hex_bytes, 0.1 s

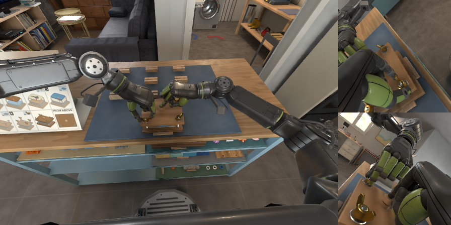R -23 375 338, -71 70 -5, -70 -72 -5, 0, tips 21 44 80, 17 50 125, 6 44 75, -10 40 66, -22 39 60. L -87 383 291, 2 100 0, -100 2 5, 11, tips 29 -29 124, 14 -67 126, 6 -44 74, -10 -40 66, -21 -39 60. Base. Head -4 51. Camera 476, 0 78 63, 100 0 0

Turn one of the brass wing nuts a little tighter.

80E8027F9800800800FFF80080080080080080080080080080080080080080080080E7FE7FA800800800FFF7EB7FA7FC800800800800800800800800800800800800800800800800800
